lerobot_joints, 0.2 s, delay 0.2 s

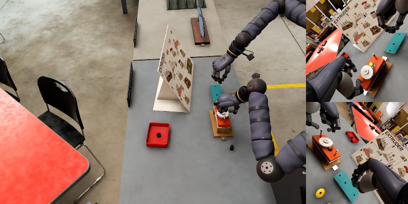R joints 87 59 -101 118 61 -47 36, 504 -173 970, 0 0 -100, 83 56 0, 6, tips 15 35 124, 24 55 125, 6 56 125, -10 43 56, -22 42 51. L joints 45 26 -58 124 24 -99 57, 463 47 968, 0 0 -100, -98 19 0, 13, tips 18 -27 107, 17 -66 108, 6 -44 67, -10 -42 59, -22 -41 53. Torso joints 741. Base. Camera 487 973 1923, 23 -68 -70, -96 -25 -7
{"right_j1.pos": 87.3, "right_j2.pos": 58.6, "right_j3.pos": -101.2, "right_j4.pos": 118.0, "right_j5.pos": 60.9, "right_j6.pos": -46.9, "right_j7.pos": 36.3, "right_grip.pos": 6, "right_thumb_x.pos": 14.7, "right_thumb_y.pos": 35.1, "right_thumb_z.pos": 124.0, "right_index_x.pos": 24.1, "right_index_y.pos": 54.8, "right_index_z.pos": 124.8, "right_middle_x.pos": 5.8, "right_middle_y.pos": 56.5, "right_middle_z.pos": 125.0, "right_ring_x.pos": -10.2, "right_ring_y.pos": 42.6, "right_ring_z.pos": 55.9, "right_little_x.pos": -21.8, "right_little_y.pos": 41.8, "right_little_z.pos": 51.0, "left_j1.pos": 44.7, "left_j2.pos": 26.4, "left_j3.pos": -57.9, "left_j4.pos": 124.5, "left_j5.pos": 24.2, "left_j6.pos": -98.6, "left_j7.pos": 57.0, "left_grip.pos": 14, "left_thumb_x.pos": 17.8, "left_thumb_y.pos": -26.9, "left_thumb_z.pos": 106.6, "left_index_x.pos": 17.4, "left_index_y.pos": -66.1, "left_index_z.pos": 108.0, "left_middle_x.pos": 6.5, "left_middle_y.pos": -43.7, "left_middle_z.pos": 66.9, "left_ring_x.pos": -9.9, "left_ring_y.pos": -41.9, "left_ring_z.pos": 58.8, "left_little_x.pos": -22.0, "left_little_y.pos": -40.6, "left_little_z.pos": 53.4, "t1.pos": 741.0, "forward.pos": 0.0, "left.pos": 0.0, "turn_left.pos": 0.0}

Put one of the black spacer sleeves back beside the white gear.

{"right_j1.pos": 87.5, "right_j2.pos": 47.0, "right_j3.pos": -97.7, "right_j4.pos": 119.7, "right_j5.pos": 56.3, "right_j6.pos": -55.6, "right_j7.pos": 49.1, "right_grip.pos": 0, "right_thumb_x.pos": 17.3, "right_thumb_y.pos": 51.0, "right_thumb_z.pos": 119.1, "right_index_x.pos": 21.7, "right_index_y.pos": 45.5, "right_index_z.pos": 120.8, "right_middle_x.pos": 5.4, "right_middle_y.pos": 48.6, "right_middle_z.pos": 121.2, "right_ring_x.pos": -10.3, "right_ring_y.pos": 42.5, "right_ring_z.pos": 55.7, "right_little_x.pos": -21.4, "right_little_y.pos": 41.8, "right_little_z.pos": 51.1, "left_j1.pos": 34.6, "left_j2.pos": 41.1, "left_j3.pos": -55.5, "left_j4.pos": 134.3, "left_j5.pos": 20.8, "left_j6.pos": -95.1, "left_j7.pos": 63.0, "left_grip.pos": 13, "left_thumb_x.pos": 17.7, "left_thumb_y.pos": -27.2, "left_thumb_z.pos": 106.5, "left_index_x.pos": 17.2, "left_index_y.pos": -66.2, "left_index_z.pos": 108.0, "left_middle_x.pos": 6.5, "left_middle_y.pos": -43.8, "left_middle_z.pos": 73.8, "left_ring_x.pos": -9.9, "left_ring_y.pos": -41.3, "left_ring_z.pos": 63.9, "left_little_x.pos": -21.6, "left_little_y.pos": -39.5, "left_little_z.pos": 58.3, "t1.pos": 741.7, "forward.pos": -0.1, "left.pos": 0.0, "turn_left.pos": 0.0}
